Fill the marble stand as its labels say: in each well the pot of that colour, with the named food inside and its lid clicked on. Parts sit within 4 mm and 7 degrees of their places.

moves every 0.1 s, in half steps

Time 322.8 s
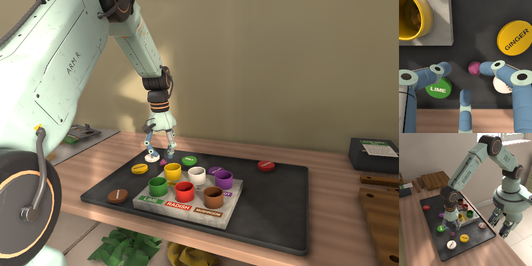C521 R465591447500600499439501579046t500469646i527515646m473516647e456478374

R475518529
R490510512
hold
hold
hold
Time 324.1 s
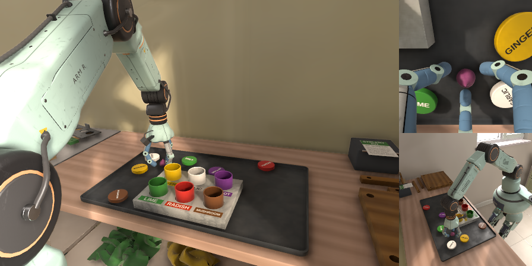C521 R463602449500600500439500579046t500469646i527515646m473516647e455486380

hold
hold
Rt500505500i496498500m505497500
hold
Rt500505500
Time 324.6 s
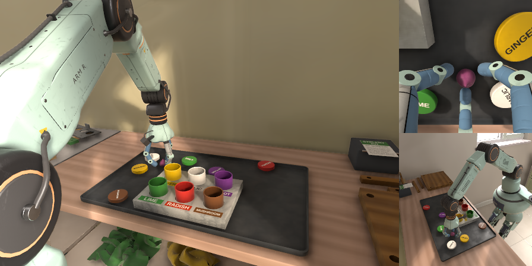C521 R463602449500600500439500579038t500473646i524514646m477513647e455486380

Rt500505500i496498500m505497500
Rt500504500i496498500m505497500
Rt500505500i496498500m505497500
Rt500505500i496498500m505497500
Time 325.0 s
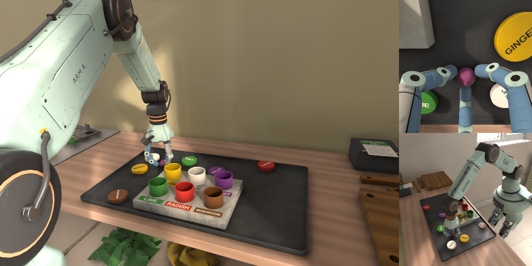C521 R463602449500600500439500579027t500479646i520512646m482510647e455486380

Rt500505500i496498500m505497500
Rt500499500i496498500m501499499
Rt500503498i497498498m505497497
Rt500506497i493496496m509495495
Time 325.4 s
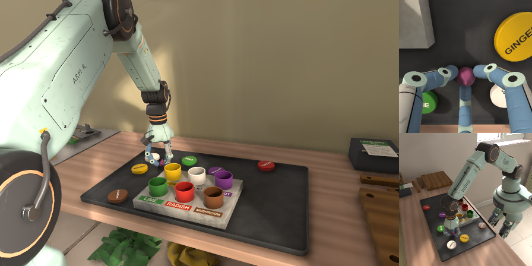C521 R463602449500600500439500579024t500480646i519511647m484509647e455486380

Rt500510496i490494494m512493494
R500494500
R500480500t500508497
R511462491i490495496
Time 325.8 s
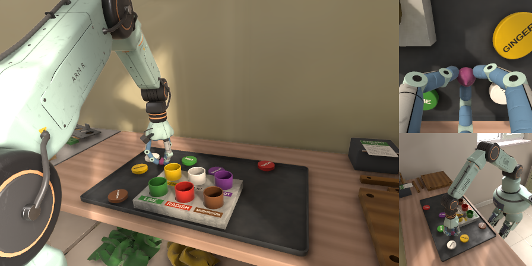C521 R463599449500600500439500579022t500481646i518510646m484509646e455485379

R529448475
R549444455
R565454443500500500500
R575466435
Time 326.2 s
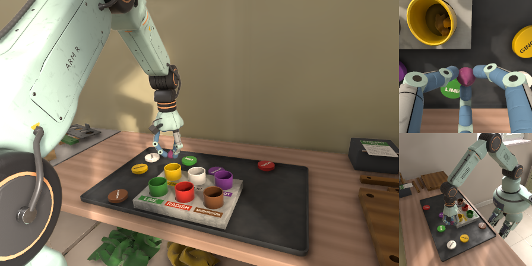C521 R475588439500600501439499579022t500481646i518510646m485509646e459475371

R577478432
R579482431
R579484431
R580486429
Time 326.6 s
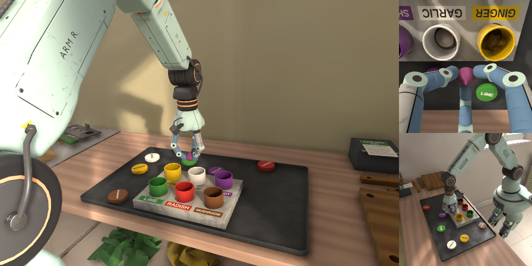C521 R492584423500600501439499579022t500481646i518510646m485509646e465467361

R577488432
R576490434m509493495
R575494435
R563506446
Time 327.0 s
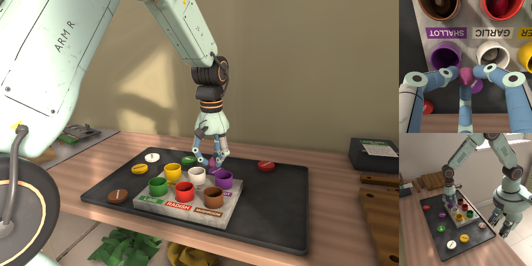C521 R508583409499600501439499579022t500481646i518510646m484509646e471463353

R545520460
R527528475
R512524492
R503516500
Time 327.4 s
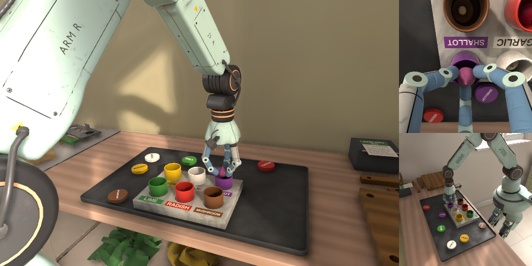C521 R513588404500600500439500579022t500481646i518510646m484509646e476465353

hold
hold
hold
Rt500504498i495498498m505497498
Rt500501500i499500500m501500500
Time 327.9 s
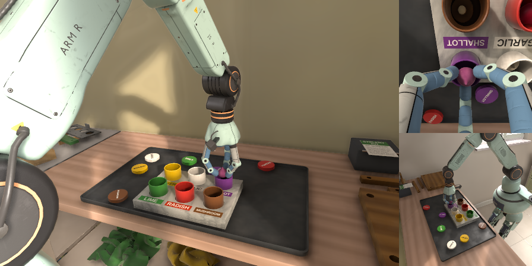C521 R513588405500600500439500579023t500481646i518510646m484509646e476465353

Rt500498500i502501500m498501500
Rt500496500i504502500m496502500
Rt500489500i509505500m490506500
Rt500478500i518511500m480511500
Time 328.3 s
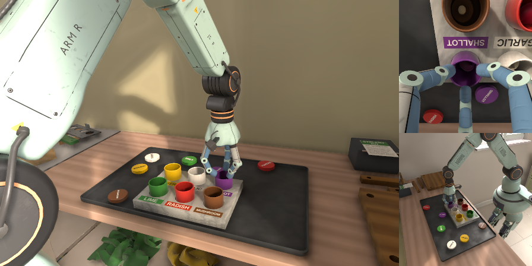C521 R513588405500600500439500579039t500472647i525514646m477513647e476465353

Ri515509500
Rt500489500m489506500
hold
hold
R497492503
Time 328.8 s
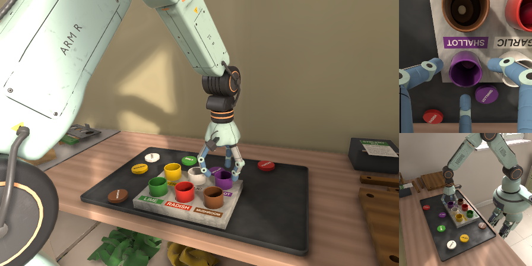C521 R513588405500600500439500579069t500457647i537521646m463521647e476465353

R496478507
R486474525
R470484553
R457498574
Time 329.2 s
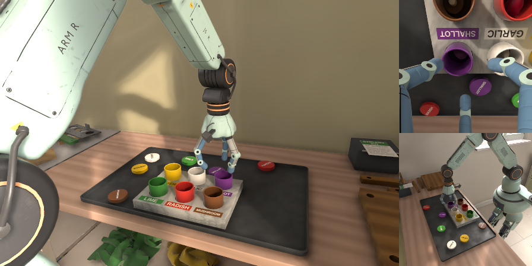C521 R510584410500600500439500579069t500457647i537522646m463521647e473465354

R454510584
R452520586
R454526584
R454528584
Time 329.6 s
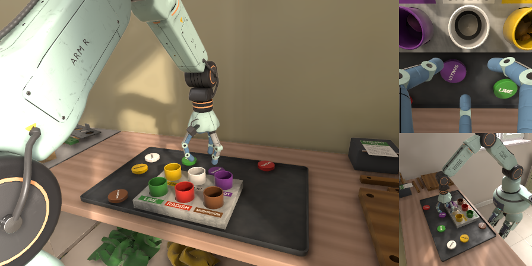C521 R500588429500600499439500579069t500457647i537522646m463521647e471473365

R454526584
R453526581
R455526580
R464522566
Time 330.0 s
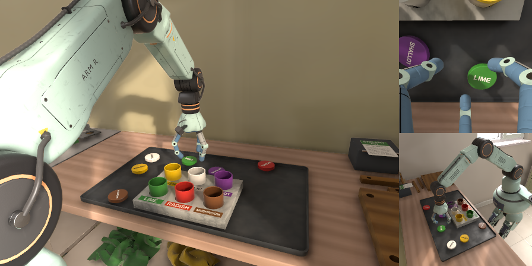C521 R490593447500600499439501579069t500457647i537522646m463521647e467485376

R475516547
R486508525
R495502509
hold
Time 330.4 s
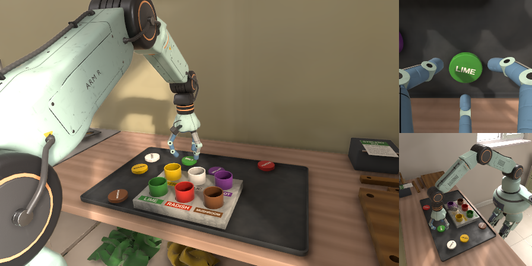C521 R486596454500600500439500579069t500457647i537522646m463521647e465491380

hold
R500514500
R500526500
R500528500
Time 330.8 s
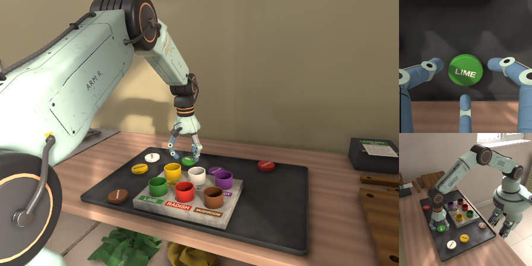C521 R486598454500600500439500579069t500457647i537522646m463521647e466492381

R500524500
R500516500
R500512500
hold
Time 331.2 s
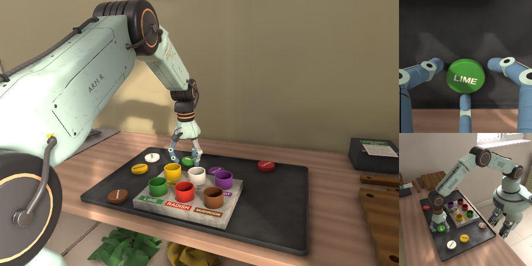C521 R486602454500600500439500579069t500457647i537522646m463521647e466494382

hold
hold
Rt500505500i496498500m505498500
hold
Rt500505500i496498500m505497500
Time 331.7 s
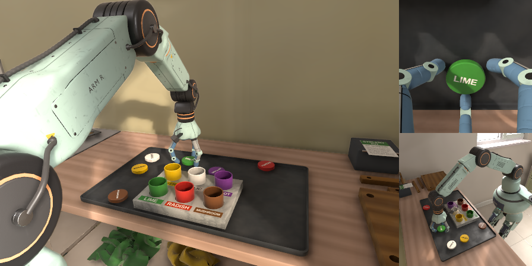C521 R486602454500600500439500579063t500461647i535520646m466520647e466494382

Rt500505500i496498500m505497500
Rt500505500i496497500m505497500
Rt500505500i496497500m505497500
Rt500505500i496497500m505497500
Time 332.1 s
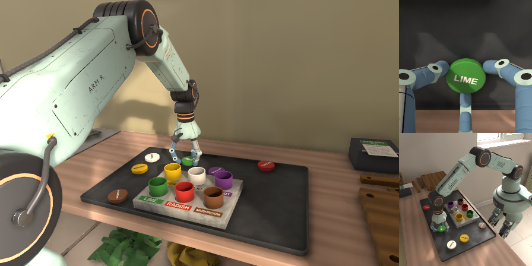C521 R486602454500600500439500579053t500466647i531518647m471517647e466494382

Rt500505499i495497499m506496498
Rt500514495i483490494m518489492
Rt500523491i472484487m528483485
R500492500t500525489i469482484m531482483
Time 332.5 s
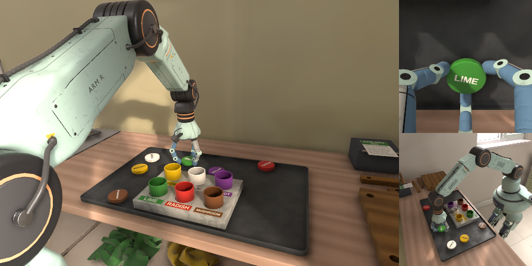C521 R486602454500600500439500579049t500468646i530517646m473516646e466494382

R500478500
R498454490
R491430474
R482426447
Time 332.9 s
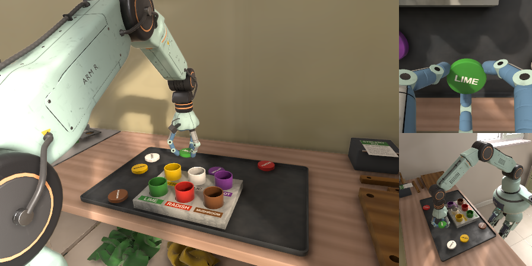C521 R485591450500600501439500579049t500469646i530517646m473516646e465487378

R473440421
R468462406
R464480398
R463492394
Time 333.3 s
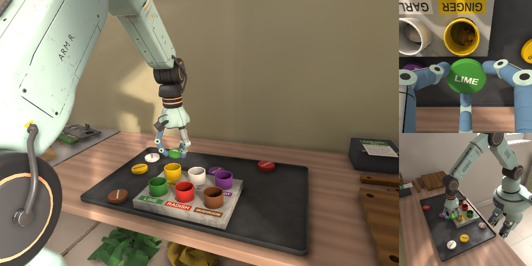C521 R478584429500600501439499579049t500469646i530517646m473516646e461468364

R463498394
R463502394
R463502396
R468500409
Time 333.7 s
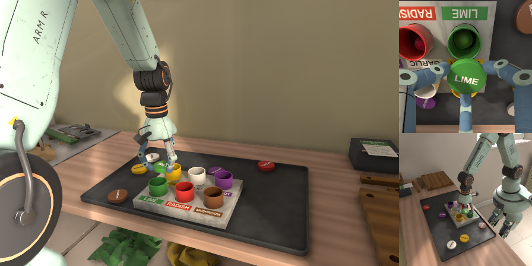C521 R469584407500600501439499579049t500469646i530517646m473516646e456457350

R477500432
R487500463
hold
hold
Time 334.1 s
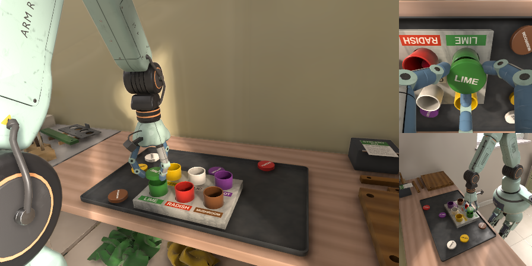C521 R467583399500600500439500579049t500469646i530517646m473516646e455454344

hold
hold
R502512501
R502522501i469483484
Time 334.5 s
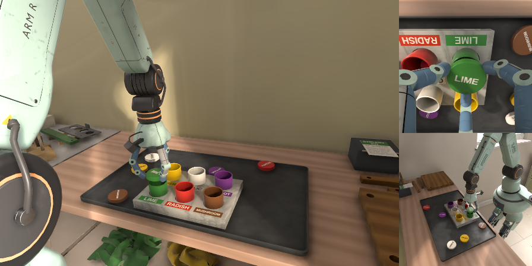C521 R467585400500600500439500579049t500469646i530517646m473516646e455454345

R502524501
R502520501
R500520500
R500518500
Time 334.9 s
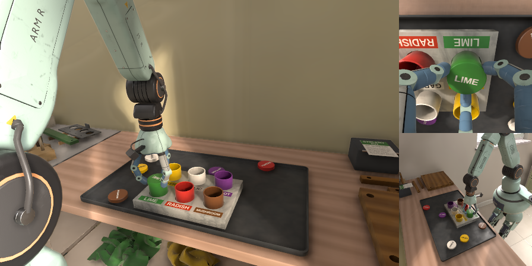C521 R467589400500600500439500579048t500469646i529518646m473516646e456456349

R500518500
R500524500
R500522500
hold
Ri471482486
hold
R500518500t500518494i477486491m523486490
R500510500t500506498i492495498m508495498
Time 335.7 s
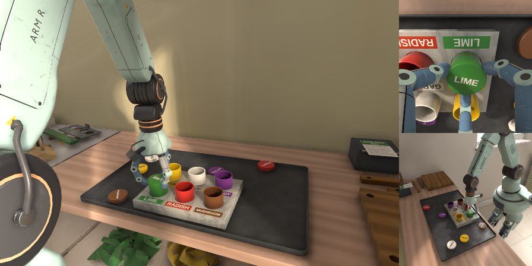C521 R467590400500600500439500579049t500468645i529517645m473516646e456457350

R500502500t500499500i500501500m499500500
R500502500t500497500i502502500m498501500
R500498500t500496500i503502500m496502500
R501482498500496500500t500491500i507504500m491505500
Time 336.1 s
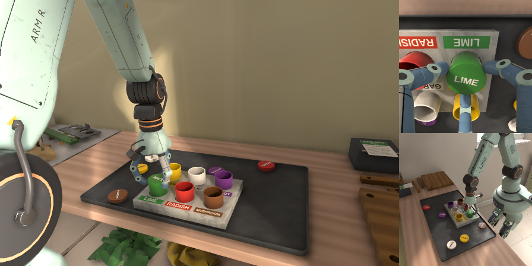C521 R467590400500600500439500579055t500465646i532519645m470517646e456457349

R509464502500492500500t500492501i507504501
R535456514500484500500t500495501i504502501m495503500
R563458528500474500500i501500501
R584476538500470500500
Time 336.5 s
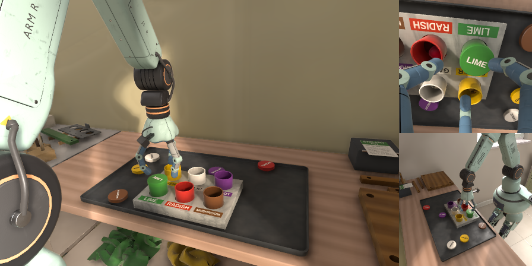C521 R475581403500600500429500571070t500457646i538522646m463521646e457455346

R594496541500468500500
R595510543498468499500
R595516543500466497500
R595520543501466498500
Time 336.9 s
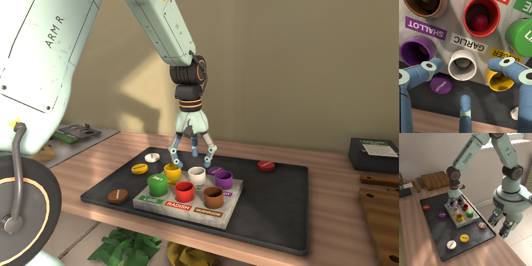C521 R495582412499600500414500551070t500457646i537522647m463521646e467462353

R597520541501468498500
R597520541501468498500
R594518541501468498500
R595518543501468498500
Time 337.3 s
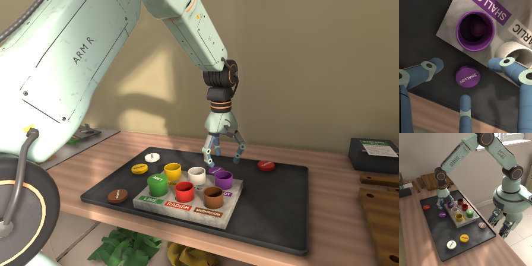C521 R516586421499600500404499529070t500457646i537522647m463521646e478473361

R595518543501468498500
R595520543501468498500
R595520543500468497500
R594522541500468497500
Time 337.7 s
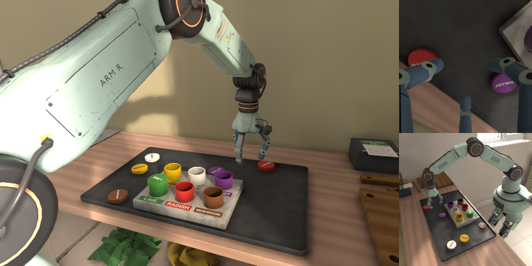C521 R537590430499600499400499505070t500457646i537522647m463521646e490490368

R585524539501470498500
R564524529501476498500
R540520518501486498500
R516510509501494498500
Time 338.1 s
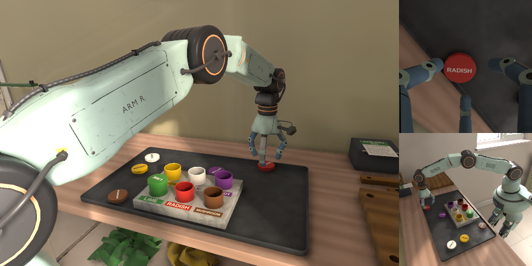C521 R551595436499600499401499487070t500457646i537522647m463521646e498509372

R505504504501498498500
hold
R500500500
R500502500
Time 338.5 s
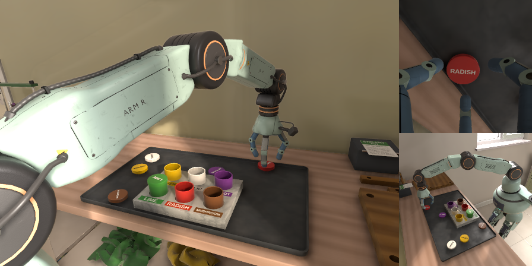C521 R552596437500600500401500486070t500457646i537522647m463521646e498510372

R500514500
R500524500
R500528500
R500524500
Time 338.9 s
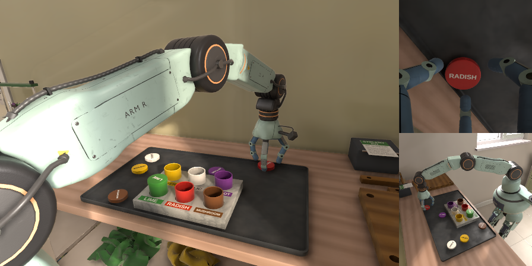C521 R552600436500600500401500486070t500457646i537522647m463521646e499512373

R500518500
R500510500
R500504500
hold
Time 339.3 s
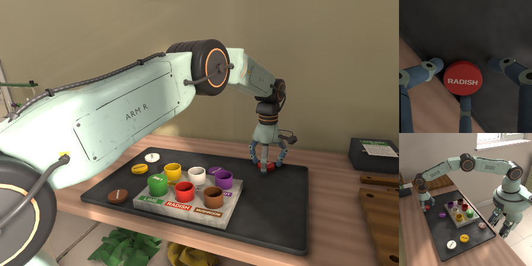C521 R552602436500600500401500486070t500457646i537522647m463521646e499513373

hold
R500500503t500505500i496497500m504498501
R502500504
R502500504t500505500i496497500m504498500
R502500504t500505500i495498500m505497500
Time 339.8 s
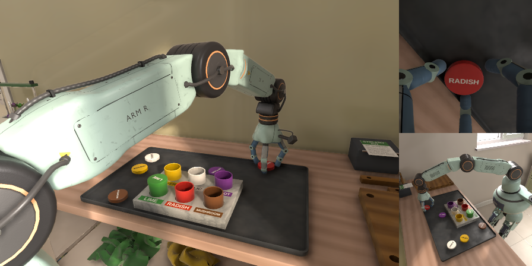C521 R552602437500600500401500486061t500462647i534519647m466520647e499514373

R502500504t500505500i495498500m505497500
Rt500505500i495498500
Rt500505500i495497500m505497500
R500498500t500504499i494496498m506496498
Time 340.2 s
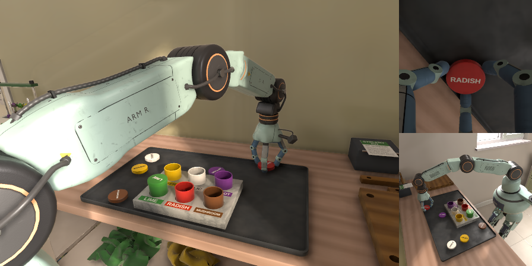C521 R552602438500600500401500486053t500466647i530518647m470518647e499515373

R500486500500502500500t500514495i482489493m518489493
R494470498501508498500t500523490i472483485m529483485
R473450482501518498500t500525489i469482483m531482483
R451440465500528500500i470483484m530482484
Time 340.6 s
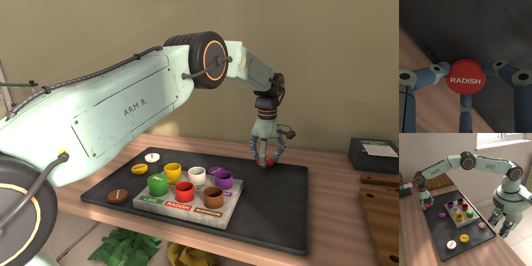C521 R550596436501600500400501493049t500468646i528517646m472517646e497506372

R433448452499534502500t500524490
R421462445499536502500
R415474439500538500500
R413480438500538500500
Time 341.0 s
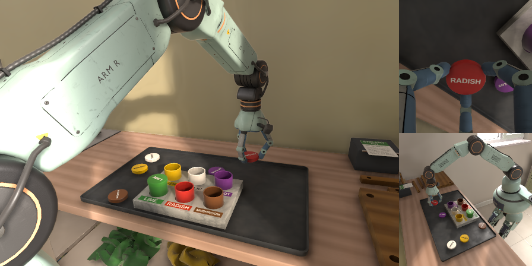C521 R534587425501600501402501520049t500468646i528517646m472517646e487482364

R411484438500536503500
R413486438499536504500
R413484438499536502500
R412484440499536502500
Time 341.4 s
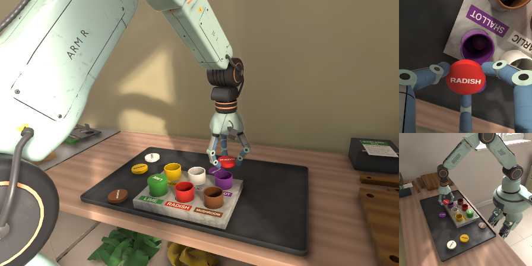C521 R515584412501600501411500546049t500468646i528517646m472517646e475466355

R412486440499536502500
R415488439499536502500
R413492438497536503500
R416500441497536503500
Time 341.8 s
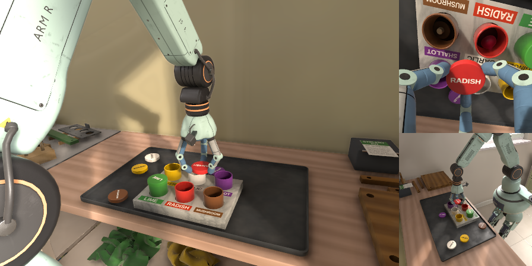C521 R495581398501600501427500569049t500468646i528517646m472517646e465456345

R439510458499528502500
R461518474499518502500
R484514488499508502500
hold
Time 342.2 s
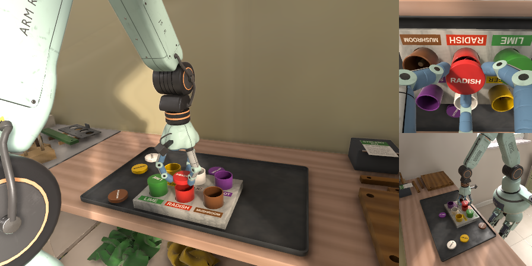C521 R486584392501600500438500579049t500468646i528517646m472517646e461453342

hold
R500512503
R500522503
R502524501
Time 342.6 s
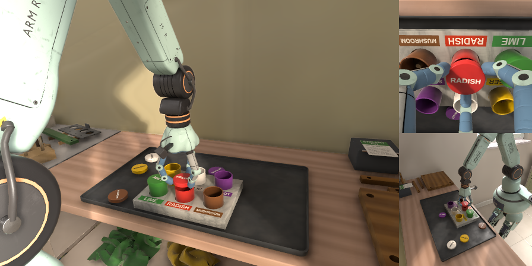C521 R486586392500600500438500579049t500468646i528517646m472517646e462455344

R500520500
R500518500
R500518500
R500518500500502500500
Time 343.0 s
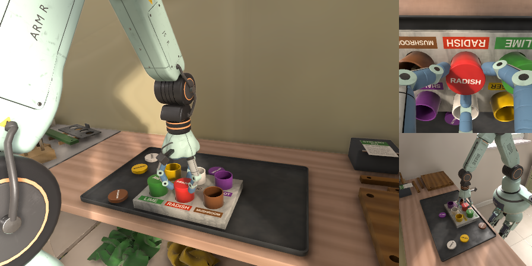C521 R486589392500600500438500579049t500468646i528517646m472517646e463456346

R500524500
hold
R500520500
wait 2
R500510500t500512496i484491494m516490494
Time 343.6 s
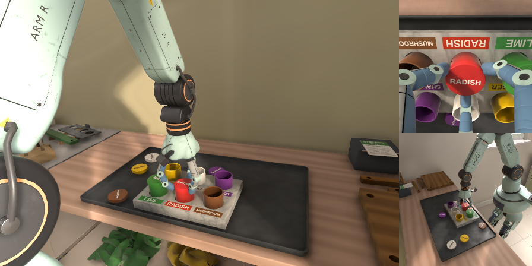C521 R486590392501600500439500579048t500468645i528517645m472517645e463456347

R500502500t500499500i499500500m501500500
R500500500t500498500i501501500m499501500
R498498499t500496500i503502500m497502500
R498486499t500492500i507504500m493504500
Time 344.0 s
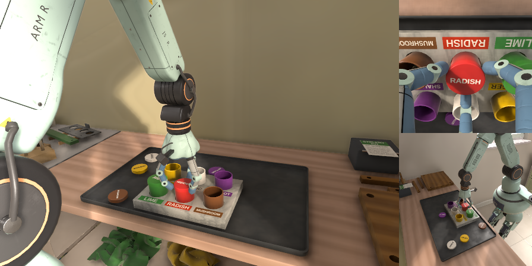C521 R486589392500600500439500579054t500465646i530518646m470518646e463456346

R492470501t500491501i508504501m492504501
R464462508t500495501i505503501m495502501
R433468513i502501501
R413482518
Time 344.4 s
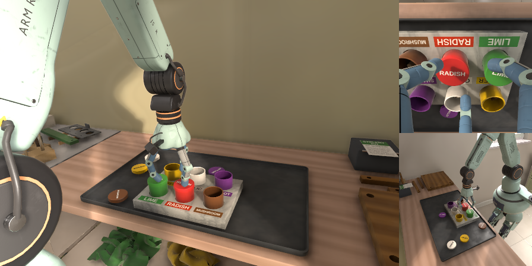C521 R478583394501600500439500579069t500457647i537522647m463522647e458453341

R406494519
R404504520
R401510520
R401518520
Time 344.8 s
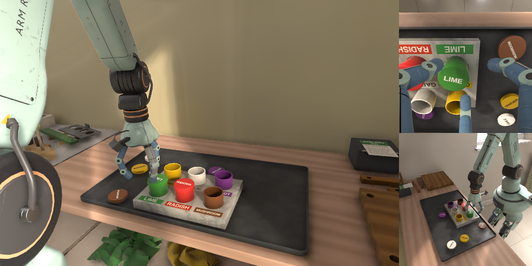C521 R457583398501600500439501579069t500458647i537522647m463522647e451452343

R406524519
R415538519
R429548515
R455546509
